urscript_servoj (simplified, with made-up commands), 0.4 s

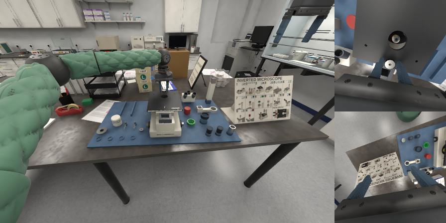R joints -14 128 27 93 127 -95 19, 678 -528 1377, 0 0 -100, 0 100 0, 110. L joints 102 23 -97 85 100 -88 68, 855 0 1069, 0 0 -100, -12 99 0, 35. Torso joints 642. Base. Head -1 36. Camera 150 -6 1415, 80 -2 -60, -3 -100 0
right: servoj([-0.2450, 2.2368, 0.4746, 1.6251, 2.2216, -1.6648, 0.3316])
right: rq_move(0)
left: servoj([1.7762, 0.4086, -1.6941, 1.4917, 1.7531, -1.5409, 1.1883])
left: rq_move(173)
set_torso([0.642])
set_base([0.000, 0.000, 0.0000])
set_head([-0.0255, 0.6355])

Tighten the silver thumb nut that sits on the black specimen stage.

right: servoj([-0.2451, 2.2362, 0.4742, 1.6266, 2.2210, -1.6634, 0.3324])
left: servoj([1.8093, 0.4049, -1.7437, 1.4915, 1.7865, -1.5034, 2.0778])
set_torso([0.643])
set_base([0.000, 0.000, -0.0002])
